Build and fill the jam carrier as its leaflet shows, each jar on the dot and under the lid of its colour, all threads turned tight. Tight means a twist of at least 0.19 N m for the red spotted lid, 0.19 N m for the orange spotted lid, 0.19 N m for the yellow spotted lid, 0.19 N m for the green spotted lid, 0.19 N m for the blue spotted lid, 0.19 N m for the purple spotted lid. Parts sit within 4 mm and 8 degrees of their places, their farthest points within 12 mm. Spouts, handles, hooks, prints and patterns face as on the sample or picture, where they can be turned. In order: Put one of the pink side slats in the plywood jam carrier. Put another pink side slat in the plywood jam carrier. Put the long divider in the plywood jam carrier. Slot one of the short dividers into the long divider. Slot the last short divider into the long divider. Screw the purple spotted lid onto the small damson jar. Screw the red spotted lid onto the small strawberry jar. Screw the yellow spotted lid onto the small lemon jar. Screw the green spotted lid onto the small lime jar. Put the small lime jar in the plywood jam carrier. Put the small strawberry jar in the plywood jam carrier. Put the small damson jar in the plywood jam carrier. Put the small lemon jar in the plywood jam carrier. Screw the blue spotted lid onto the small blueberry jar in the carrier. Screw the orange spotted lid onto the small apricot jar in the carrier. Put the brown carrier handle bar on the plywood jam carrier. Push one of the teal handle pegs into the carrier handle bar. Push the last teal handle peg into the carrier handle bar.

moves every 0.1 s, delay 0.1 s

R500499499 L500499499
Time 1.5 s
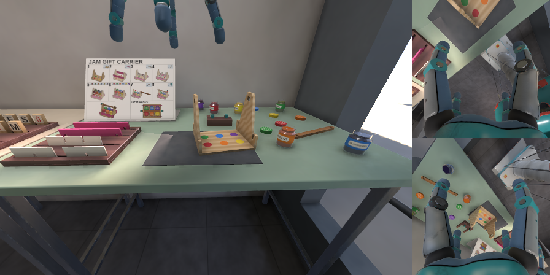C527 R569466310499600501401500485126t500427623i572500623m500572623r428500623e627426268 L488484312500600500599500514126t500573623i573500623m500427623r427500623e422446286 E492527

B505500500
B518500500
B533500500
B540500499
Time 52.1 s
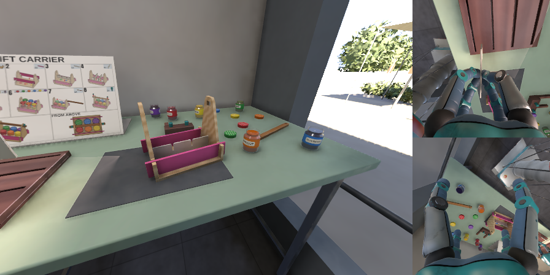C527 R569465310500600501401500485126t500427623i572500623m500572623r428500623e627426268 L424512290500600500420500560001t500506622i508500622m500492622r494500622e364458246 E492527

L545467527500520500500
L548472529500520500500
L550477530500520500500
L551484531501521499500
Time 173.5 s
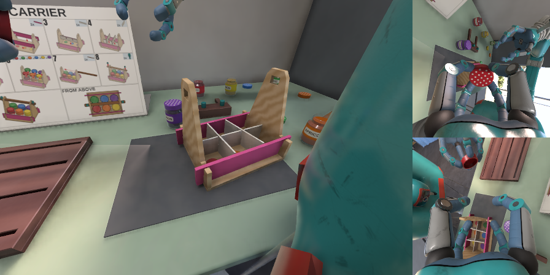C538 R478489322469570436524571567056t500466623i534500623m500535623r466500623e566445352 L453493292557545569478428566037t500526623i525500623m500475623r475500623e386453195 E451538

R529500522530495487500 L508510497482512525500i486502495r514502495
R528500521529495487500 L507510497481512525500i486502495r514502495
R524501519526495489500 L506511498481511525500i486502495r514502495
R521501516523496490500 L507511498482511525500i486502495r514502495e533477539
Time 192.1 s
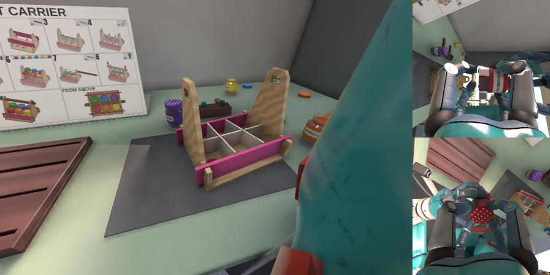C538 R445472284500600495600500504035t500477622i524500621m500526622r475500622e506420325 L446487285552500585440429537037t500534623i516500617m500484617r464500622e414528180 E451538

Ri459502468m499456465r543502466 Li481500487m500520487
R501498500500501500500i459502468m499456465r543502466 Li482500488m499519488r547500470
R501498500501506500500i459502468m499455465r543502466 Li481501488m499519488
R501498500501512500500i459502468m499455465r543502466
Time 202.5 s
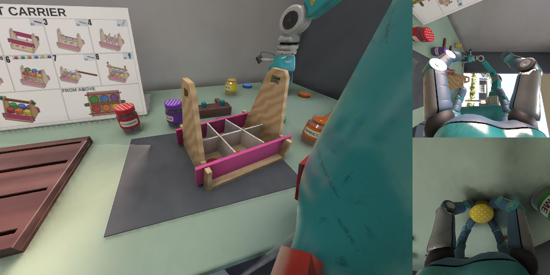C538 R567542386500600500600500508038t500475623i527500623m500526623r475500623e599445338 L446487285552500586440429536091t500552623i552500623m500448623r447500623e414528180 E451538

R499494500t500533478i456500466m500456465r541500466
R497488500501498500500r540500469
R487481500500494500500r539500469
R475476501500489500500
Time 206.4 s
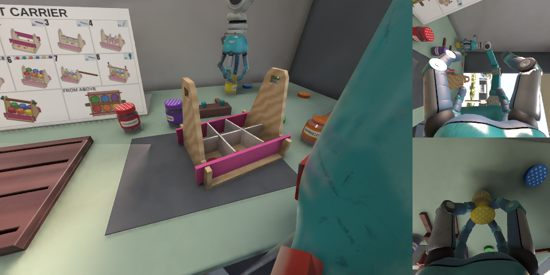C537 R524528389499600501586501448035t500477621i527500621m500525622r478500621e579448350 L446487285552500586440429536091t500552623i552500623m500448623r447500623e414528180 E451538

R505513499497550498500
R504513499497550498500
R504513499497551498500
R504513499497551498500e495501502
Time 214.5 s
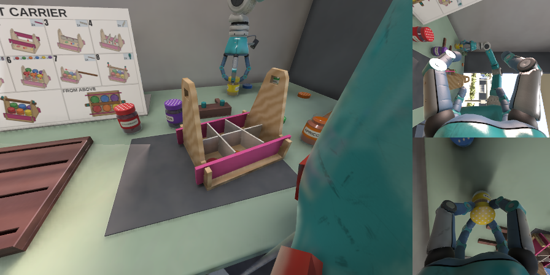C537 R526529388498600497473497404035t500477621i527500622m500525622r478500621e578446350 L446487285552500586440429536091t500552623i552500623m500448623r447500623e414528180 E451538

R503508498500551500500
R503508498500551499500
R503508498500550500500
R503508498500549500500
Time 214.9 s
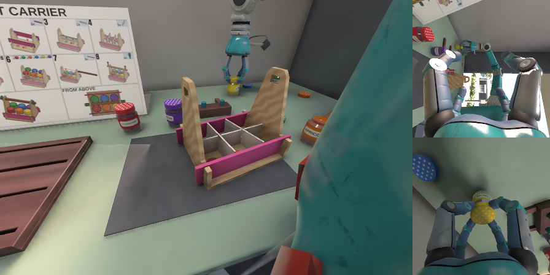C537 R526529388497600499414497449035t500477621i527500622m500525622r478500621e579445349 L446486285552500586440429536091t500552623i552500623m500448623r447500623e414528180 E451538

R502508498499546500500
R502508498499535500500
R502508499500523499500
R502508499500512499500
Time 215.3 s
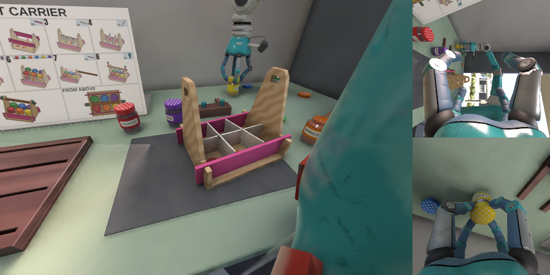C537 R526529388495600501401495510035t500477621i527500622m500525622r478500621e580445348 L446486285552500586440429536091t500552623i552500623m500448623r447500623e414528180 E451538

hold
hold
R502502499
R501497499
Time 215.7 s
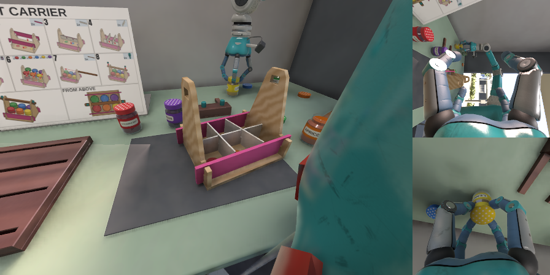C537 R526529388496600501402496521035t500477621i527500622m500525622r478500621e580445348 L446486285552500586440429536091t500552623i552500623m500448623r447500623e414528180 E451538

R498489495500498500500
R492481489500494500500
R483475480501487500500e500489497
R476473472500479500500
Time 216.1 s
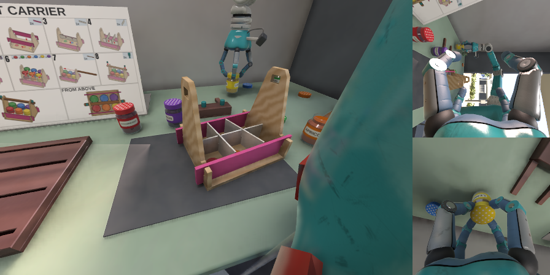C538 R524524384496600500401496514035t500477621i527500622m500525622r479500621e581443347 L446486285552500586440429536091t500552623i552500623m500448623r447500623e414528180 E451538

R472472466500469500500
R470472463500461500500
R469472462499454501500
R468473461499450501500
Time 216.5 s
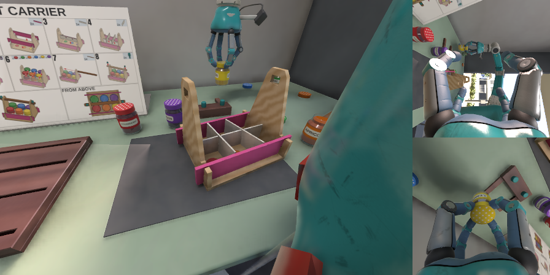C538 R511512369496600499407496464035t500477621i527500622m500525622r479500621e579439347 L446486285552500586440429536091t500552623i552500623m500448623r447500623e414528180 E451538

R468474461499448500500
R468474461499448500500e474488504
R467474460499448501500
R468474460500448501500
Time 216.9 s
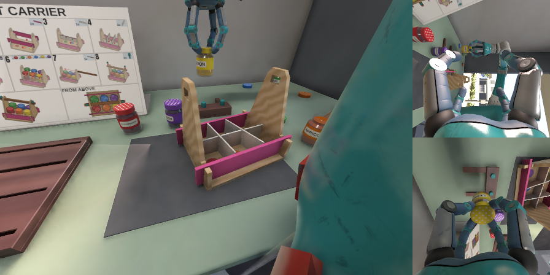C538 R497502352498600496460496409035t500477621i527500622m500525622r479500621e571436348 L446487285552500586440429536091t500552623i552500623m500448623r447500623e414528180 E451538

R468475461500448500500
R468475461499448500500
R467475460499447500500e460488497
R467475460499447501500e458488494
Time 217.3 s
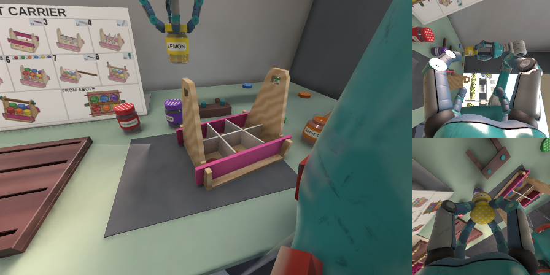C538 R483491335501600496537496407035t500477621i527500622m500525622r479500621e556432349 L446487285552500586440429537091t500552623i552500623m500448623r447500623e414528179 E451538

R468475459499448501500e457490492
R468476459499450500500
R468477459500454500500
R468478459500461500500
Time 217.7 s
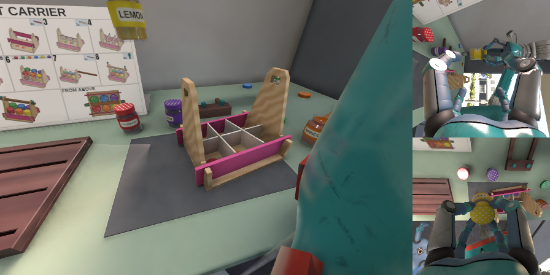C538 R469481317504600497591495459035t500477621i527500622m500525622r479500621e536427346 L446487285552500586440429536091t500552623i552500623m500448623r447500623e414528180 E451538

R468478458499470500500
R469480458499478501500
R472486460500488501500
R475491462500495500500e468492473
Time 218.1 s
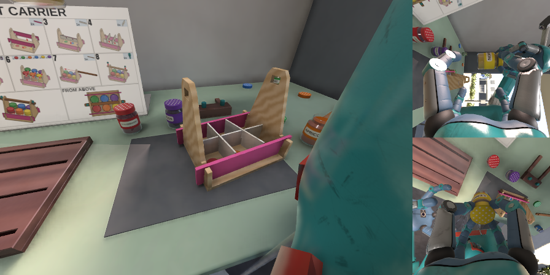C538 R455473299505600499600495500035t500477621i527500622m500525622r479500621e517424337 L446487285552500586440429536091t500552623i552500623m500448623r447500623e414528180 E451538

R480495467
R485497473500500501500 Lt500495500i496500500m500504500r505500500
R490498482 Lt500488500i488500500m500512500r513500500
R494498489 Li488500500m500512500r513500500
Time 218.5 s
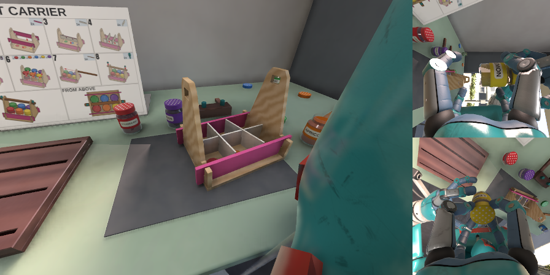C538 R447471286505600499600495503035t500477621i527500622m500525622r479500621e505422327 L446487285552500586440429537086t500550623i550500623m500450623r450500623e414528180 E451538

R498499494 Lt500492500i488500500m500512500r512500500
R500499498 Lt500491500i488500500m500512500r512500500
Lt500489500i488500500m500512500r499500500
Lt500497499i496500499m500504499r505500499
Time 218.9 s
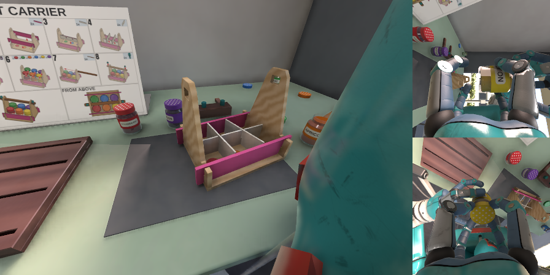C538 R445471284504600499600496502035t500477621i527500622m500525622r479500621e503422324 L446486285552500586440429536059t500537623i535500623m500465623r461500623e414528180 E451538

Lt500485495i479500492m500521492r527500491
Lt500473488i465500480m500535480r545500478
Lt500467483i462500474m500538474r549500471
Li477500485m500522486r547500471
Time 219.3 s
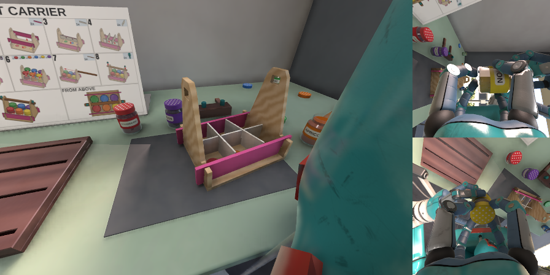C538 R445472284504600499600496502035t500477621i527500622m500525622r479500621e503422324 L446487285552500586440429537033t500534622i514500616m500487615r464500622e414528180 E451538

Lt500468483i481500488m500518489r547500470
Li482500489m500516490r548500470
R501498500500506500500 Li482500488m499517489
R501498500500512500500
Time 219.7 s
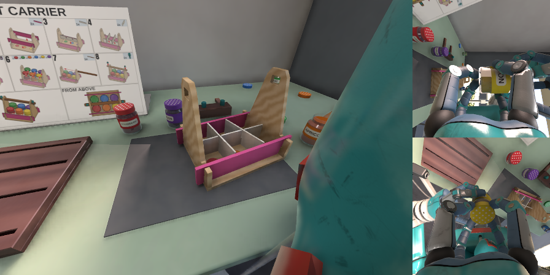C538 R445471284504600499600496501035t500477621i527500622m500525622r479500621e503422324 L446487285552500586440429537031t500533622i512500616m500488615r464500622e414528180 E451538

R501498500501520499500
R501498500501527499500 Li482501488m499517489
R500498500500530500500 Li482501488m498517489r548501470
R501498500500529500500 Li482501488m498517489r548501470
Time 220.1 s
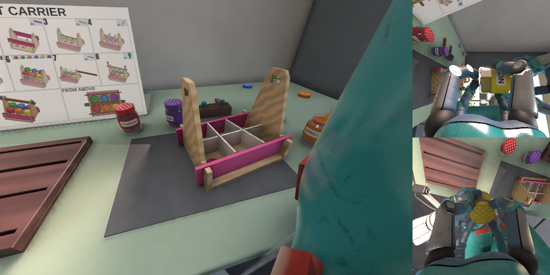C538 R445471284504600498595496469035t500477621i527500622m500525622r479500621e504420324 L446487285552501586440429537031t500533622i512500616m500489615r464500622e414528180 E451538

R501498501500528500500 Li482502488m498517489r548501470
R501498500500526500500 Li482502488m498517489r548501470
R501498500500524500500 Li482502487m497517488r548501469
R501498500500522500500 Li482502487m497517488r548502469
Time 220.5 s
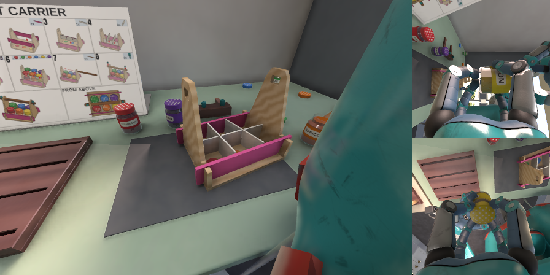C538 R445472284503600496576495435035t500477621i527500622m500525622r478500621e505418323 L446487285552501585440429537031t500533622i512500616m500488616r464500622e414528180 E451538

R501498500501517500500 Li482502487m497517489r548502470
R501498501501512500500 Li483502487m497516489r546502471
Li483503488m497516490r546502472
R501498501500503500500 Lt500467483i484503488m497515490r545502473
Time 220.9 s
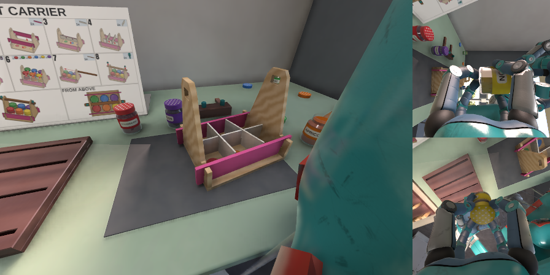C538 R445471284502600496561496421035t500477621i527500622m500525622r478500621e506416322 L446487285553501585441429538031t500534622i511500616m500489615r466500621e414528180 E451538

Li484503488m496515490r545502473
Lt500467482i484503488m496515490r545502472
Lt500474488i487502492m498511493r537502482
R502498500500500500500 Lt500490498i495501498m499504498r514501497
R502498500500498500500 Lt500501500i501500500m500499500r500500501
R501498500500497500500 Lt500502499i502500500m500498500r499500500
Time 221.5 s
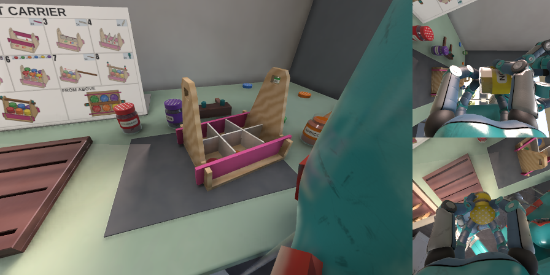C538 R445471284502600496561495421035t500477621i527500622m500525622r478500621e506416323 L446487285553501585441429538032t500535622i511500616m500489615r465500621e414528180 E451538

R501499500500496500500 Lt500502499i504500500m500496501r498500500
R501499500500497500500 Lt500502500i505500501m500495501r498500500
R501498499500498500500 Lt500511501i525500506m500475506r488500501
R501498499500498500500 Lt500521500i533500507m500466507r478500501
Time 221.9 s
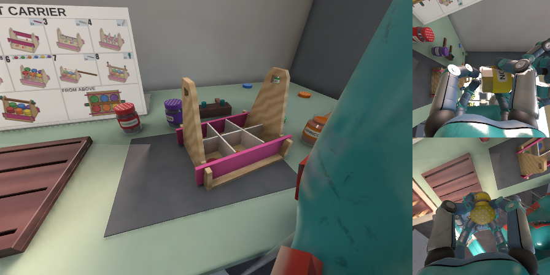C538 R445471284502600495565495424035t500477621i527500622m500525622r479500621e506417323 L446487285552500586440429537039t500539622i515500616m500486616r461500622e414528180 E451538

R501499500500498500500 Lt500514500i530500505m500470505r480500500
R504499505501498500500 Lt500504500i519500502m500481502r493500500
R509498512 Lt500497500i510500500m500490500r503500500
R517500523 Lm500495500
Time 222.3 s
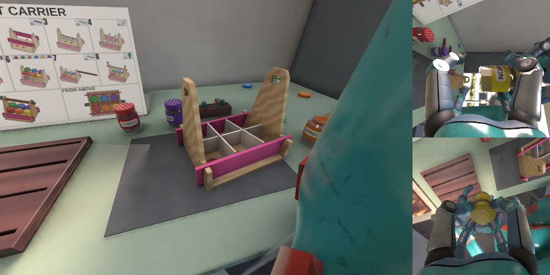C538 R446472285502600496567496426035t500477621i527500622m500525622r479500621e507417324 L445487285552500586440429536089t500555623i547500623m500453623r442500623e414528180 E451538

R526504532500499500500e530501524 Lm500497500r504500500
R536510537499496500500e538504529
R542516538500492500500e544509531 Li501500500
R545520538500488500500e546513529
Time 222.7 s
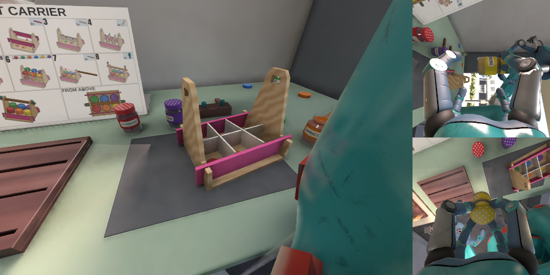C538 R456474298502600496570496428035t500477621i527500622m500525622r479500621e519418334 L446487285552500586440429536091t500552623i552500623m500448623r447500623e414528179 E451538

R546522536500485500500
R547523536500483500500
R546523535501482499500
R546523535501481499500
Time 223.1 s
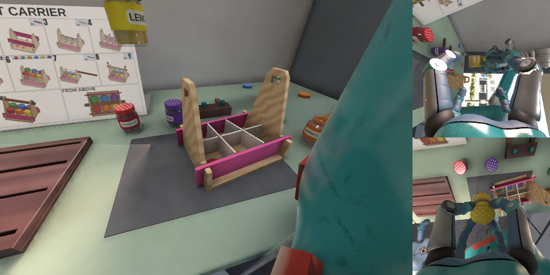C538 R478486317502600497585496448035t500477621i527500622m500525622r479500621e546427347 L446487285552500586440429537091t500552623i552500623m500448623r447500623e414528179 E451538

R546523534500481500500
R546524534500481500500
R546525534500481500500
R545526533500480500500
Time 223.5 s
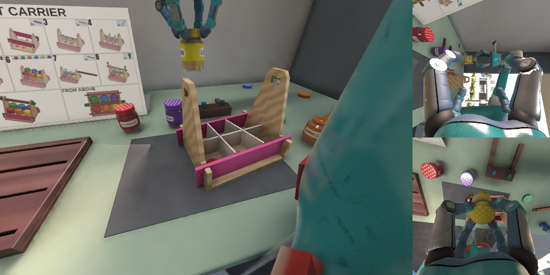C538 R496496330503600498595497470035t500477621i527500622m500525622r479500621e563434349 L446487285552500586440429537091t500552623i552500623m500448623r447500623e414528179 E451538

R545527533501480501500
R545528533501481501500
R544529532500482500500
R542530531500484500500
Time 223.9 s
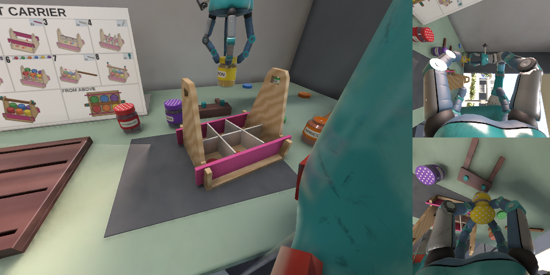C538 R515509345502600500600498499035t500477621i527500622m500525622r479500621e584440345 L446487285552500586440429537091t500552623i552500623m500448623r447500623e414528179 E451538

R539531528500487500500
R530529522501491500500
R520527514501495500500
R510521507
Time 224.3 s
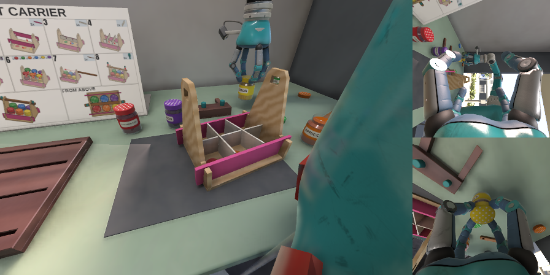C538 R531523358503600501598497518035t500477621i527500622m500525622r479500621e595442340 L446487285552500586440429537091t500552623i552500623m500448623r447500623e414528179 E451538

R503513502500499500500
R500505499
hold
hold
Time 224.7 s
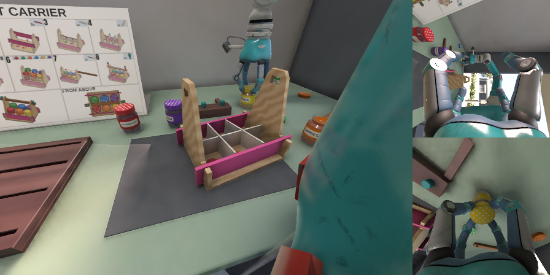C538 R534529360503600501598497520035t500477621i527500622m500525622r479500621e594444340 L446487285552500586440429536091t500552623i552500623m500448623r447500623e414528180 E451538

hold
hold
L500499500
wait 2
Rt500517492i473500487m500474487r523500488 L500499500
R501499500t500499500i499500500m500499500r501500500
Rt500499500i501500500m500501500r499500500
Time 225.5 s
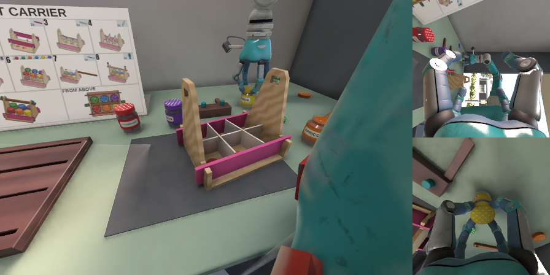C538 R534529360503600501598497520036t500476621i527500622m500526622r478500622e594444340 L445487285552500586440429536091t500552623i552500623m500448623r447500623e414528180 E451538

Rt500498500i502500500m500502500r498500500
Rt500498500i503500500m500503500r498500500
R500498499t500494500i506500500m500506500r492500500
R500493499t500492501m500506500r491500500
R500487500t500494501i503500500r493500500
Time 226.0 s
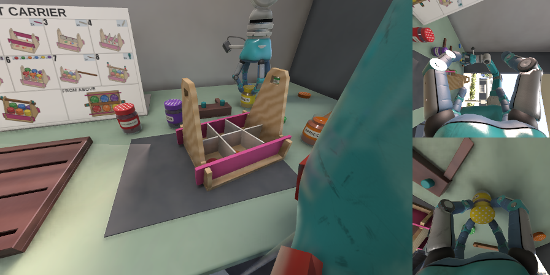C538 R534529360503600501598497520045t500472622i532500622m500530623r473500622e594443340 L445487285552500586440429536091t500552623i552500623m500448623r447500623e414528179 E451538

R500481500r496500501
R500477500i500500501r498500501
R500479499
R500484499
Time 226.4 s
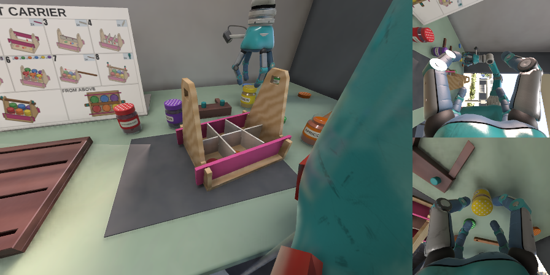C538 R534522360503600501598497520055t500466623i535500623m500534623r466500623e596442338 L445487285552500586440429536091t500552623i552500623m500448623r447500623e414528179 E451538

R501492500
hold
hold
hold
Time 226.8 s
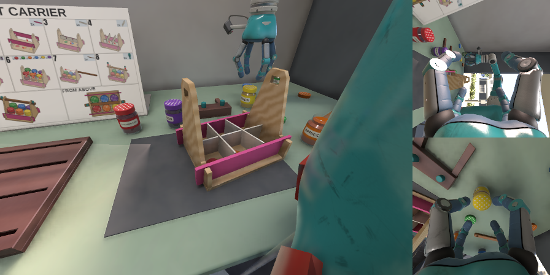C538 R534518360503600501598497520055t500466623i535500623m500534623r466500623e597441337 L445487285552500586440429536091t500552623i552500623m500448623r447500623e414528179 E451538

hold
B500500505
B500500518
R500498500 L500499499 B500500537
R499498499 B500501551
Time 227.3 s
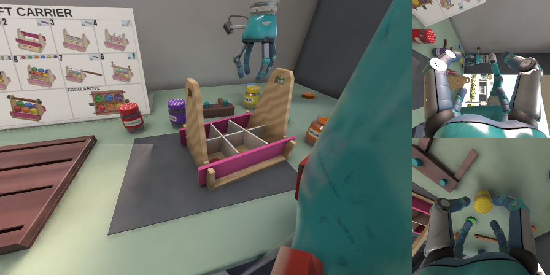C538 R534519360503600501598497520055t500466623i534500623m500534623r466500623e599441336 L445487285552500586440429536091t500552623i552500623m500448623r447500623e413528181 E451538

R498499500 B500502556
B500503553
B500505540
B500506522
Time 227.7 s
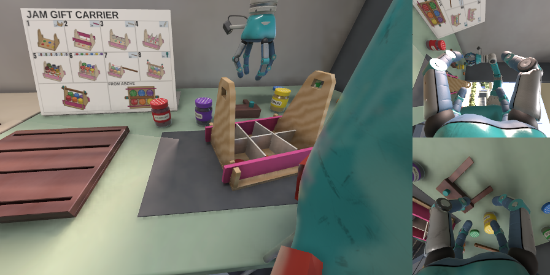C538 R534518360503600501598497520055t500466623i534500623m500534623r466500623e599442336 L445487285552500586440429536091t500552623i552500623m500448623r447500623e413528181 E451538

B494507507
R503498499500500501500 B481508501
L505497497 B467507507
B455504520
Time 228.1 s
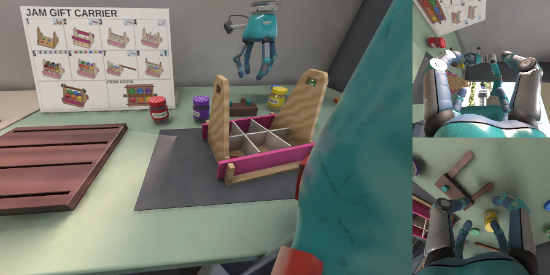C538 R535518360502600501598498520055t500466623i534500623m500534623r466500623e596441338 L445487285552500586440429537091t500552623i552500623m500448623r447500623e413528180 E451538

R499499499 B448503522
B448502522
L501498499 B453501522
B462501522
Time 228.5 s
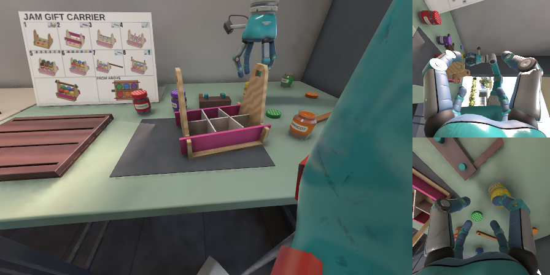C537 R534518360502600501598498520055t500466623i534500623m500534623r466500623e595441339 L445487285552500586440429536091t500552623i552500623m500448623r447500623e412529181 E451538

B476500522
hold
hold
hold
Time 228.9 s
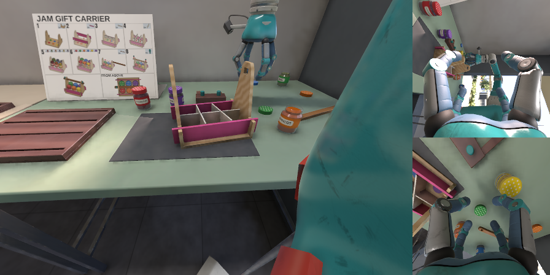C538 R534518360502600501598498520055t500466623i534500623m500534623r466500623e598441337 L445487285551500586439429536091t500552623i552500623m500448623r447500623e414528180 E451538

hold
hold
hold
hold
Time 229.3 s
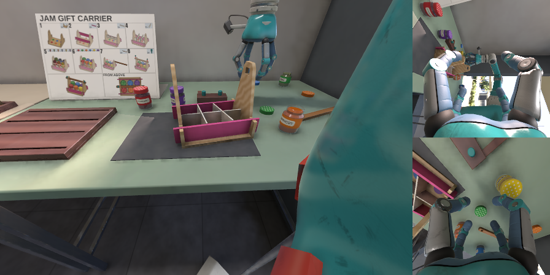C538 R534518360502600501598498520055t500466623i534500623m500534623r466500623e598441337 L445487285552500586440429536091t500552623i552500623m500448623r447500623e414528179 E451538

hold
hold
hold
R505501496500503500500
